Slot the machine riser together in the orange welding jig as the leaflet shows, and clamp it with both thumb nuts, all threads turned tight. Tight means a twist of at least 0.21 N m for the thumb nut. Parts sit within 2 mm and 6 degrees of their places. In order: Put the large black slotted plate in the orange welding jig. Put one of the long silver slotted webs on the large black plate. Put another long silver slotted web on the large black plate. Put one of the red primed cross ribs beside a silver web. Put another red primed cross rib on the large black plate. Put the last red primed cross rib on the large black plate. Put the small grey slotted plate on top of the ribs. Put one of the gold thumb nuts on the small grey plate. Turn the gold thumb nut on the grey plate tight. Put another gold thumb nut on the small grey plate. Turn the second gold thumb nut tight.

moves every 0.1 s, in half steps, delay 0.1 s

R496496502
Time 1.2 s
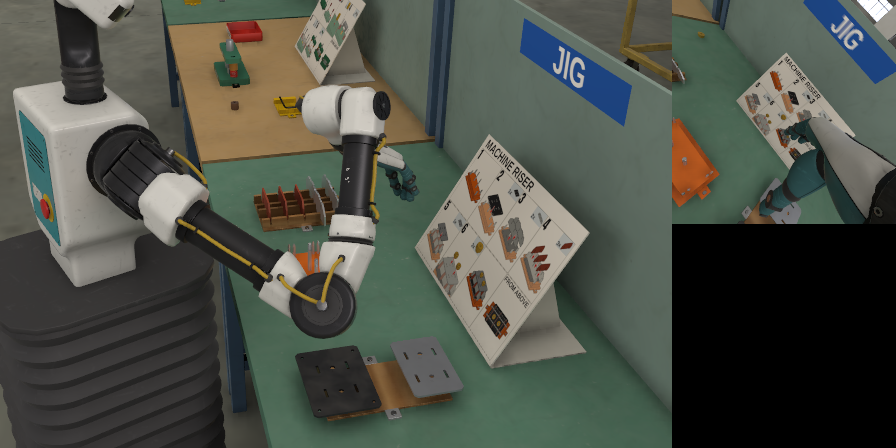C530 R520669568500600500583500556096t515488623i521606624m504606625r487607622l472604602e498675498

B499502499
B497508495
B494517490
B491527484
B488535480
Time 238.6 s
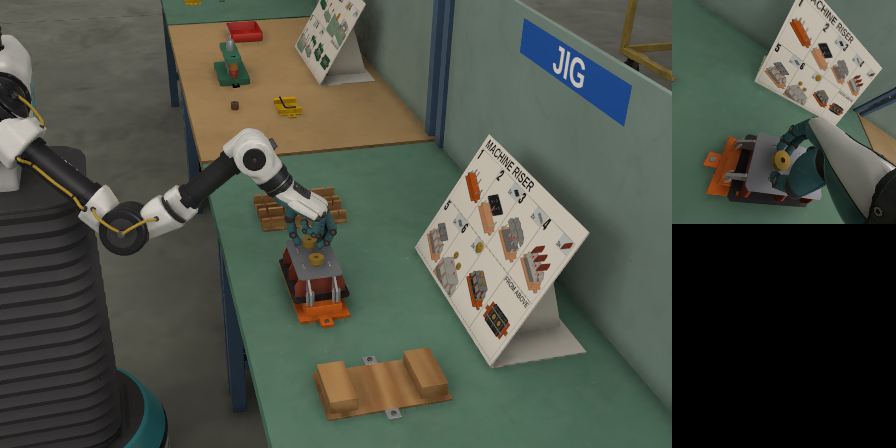C530 R490714607500600499599501515031t515524624i524570625m506570625r490541563l478540558e398706604

R498494501503390501500r500500502l500500501
R498494501503390501500
R498494501504394500500
R498494501504416500500r500500501
R498494501502440499500l501499501
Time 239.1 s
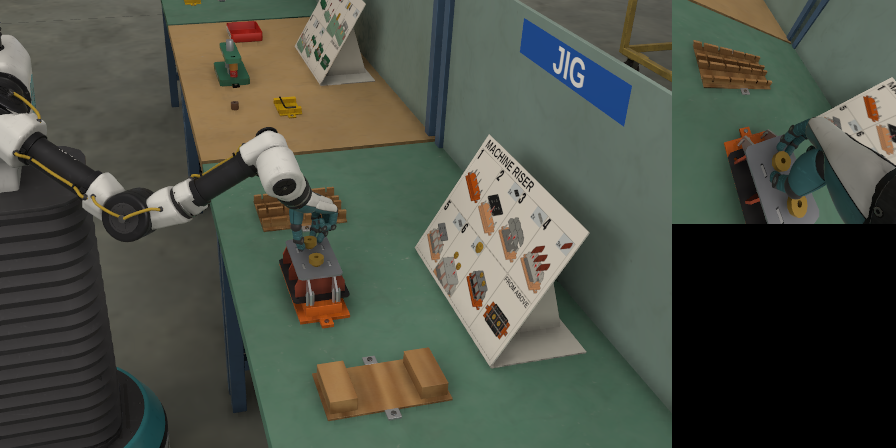C530 R490713607499600500554501584031t515524624i524570625m506570625r490541565l478540559e405693599

R496496502500454500500
R495496503500458500500
R495494503500458500500
R495494503499468498500
hold
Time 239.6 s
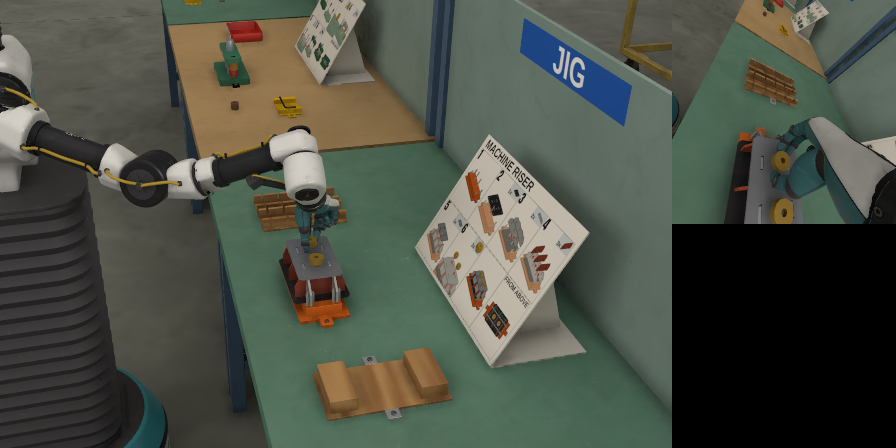C530 R491713607500600500515500599031t515524624i524570625m506570625r490541566l479539559e415673606

hold
R496496500500500500500
hold
hold
hold
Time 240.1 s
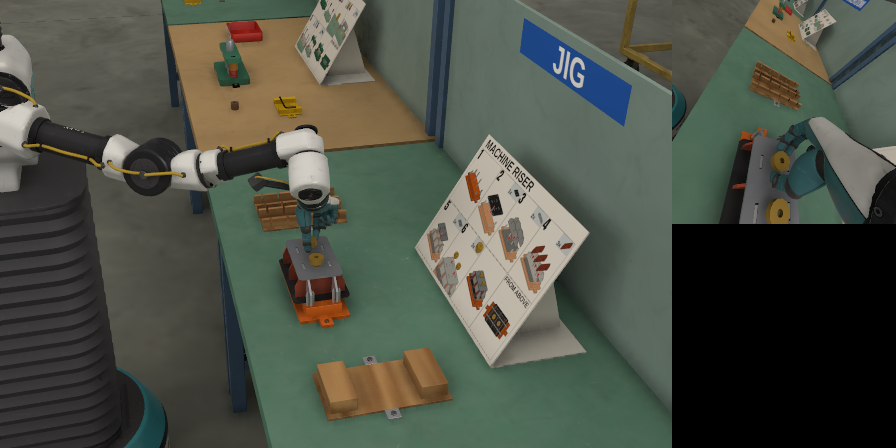C530 R491713607500600500513500599031t515524624i524570625m506570625r490541566l479539559e416671606

R492496502500504500500t500504500i500496500m500496500
R494496501500512500500
R494496501500526500500t500504500i500496500m500496500
R495496503500540500500t500502500i500501500m500501500
R495496503500550500500t501506498i499498499m500499499r500500498l500500499
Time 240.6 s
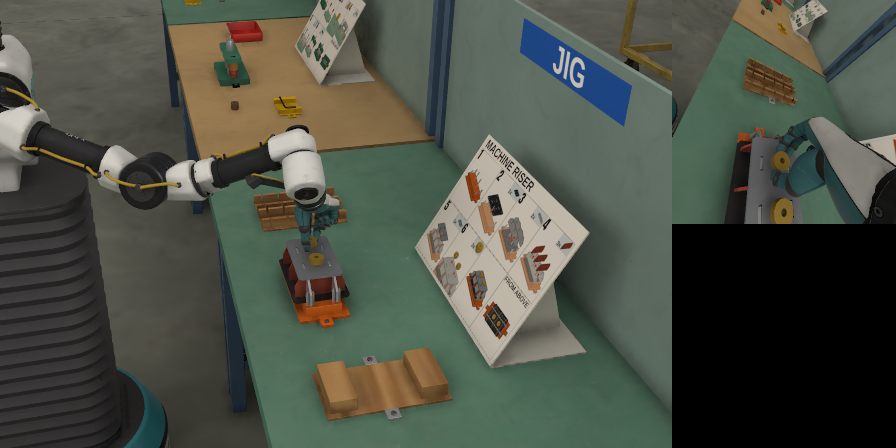C530 R490713607499600500530500596025t514526624i524566625m506567625r490541566l479539559e412682603

R495496503500552500500t502512497i499496499m500496498r500500497l500500497
R496498502500564500500t502511497l501500497
R496496502500584500500t501508498r500500497
R496496502500602500500r500500497l501501498
R496498502498608501500t502509498i499495499m500495499l500500498
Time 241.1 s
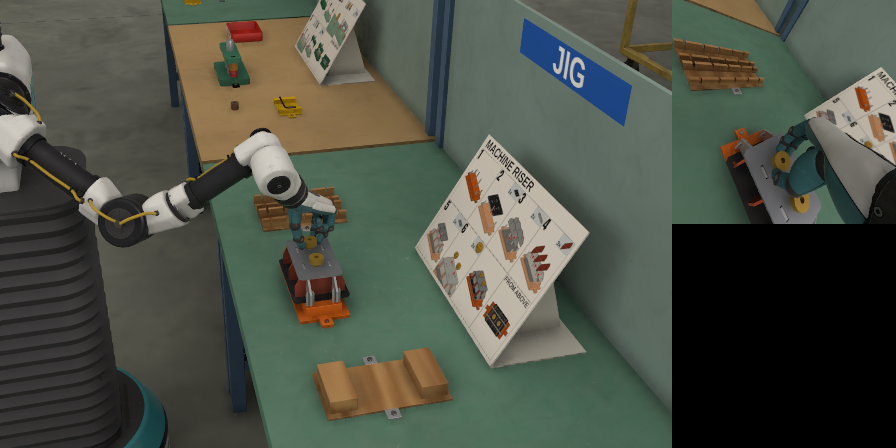C530 R490713607499600500581500558023t514528624i524566625m506567625r490540562l479539556e401699598

R498498501498612501500t502510498i499494499m500494499r500500497l500500498
R498498501498612501500t502512497m500493498l500500498
R498498501498614501500i499494498r500500497l500501498
R498498501498612501500l500501498
R496498502498612501500r500501498l500501498
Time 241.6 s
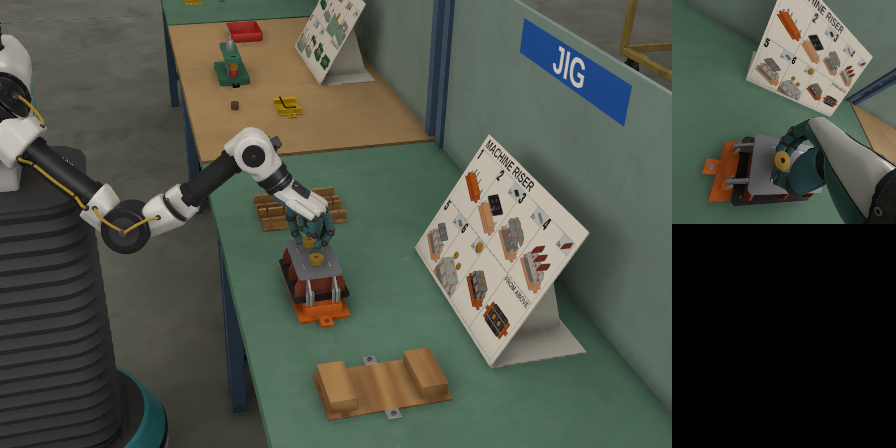C530 R490713608500600501594501465023t515528624i524566625m506567625r491540558l479540553e400707616

R496498502496612502500
R496498500496610502500
R496496500496612502500r499501499l500501499
R496496500498604501500
R496496500498588501500
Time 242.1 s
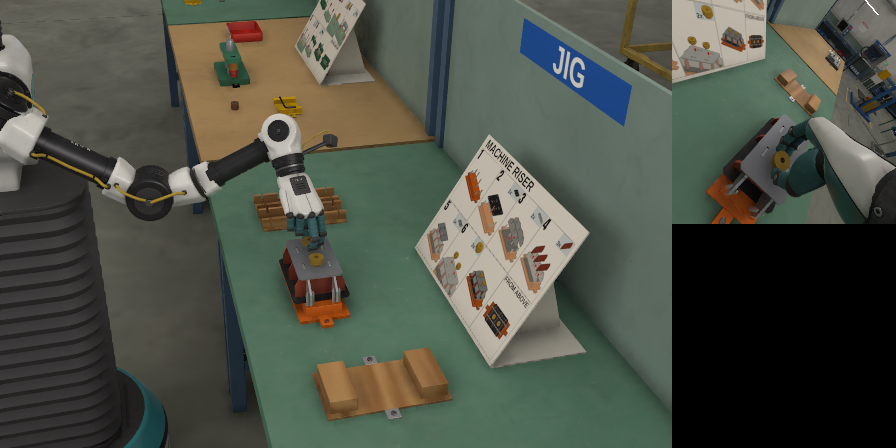C530 R490713608500600500524500403023t516528624i524566625m507567625r490542557l478542551e409694633

R496496500500572500500r500501499
R496496500500560500500
R496496500500534500500
R494496501500512500500
hold
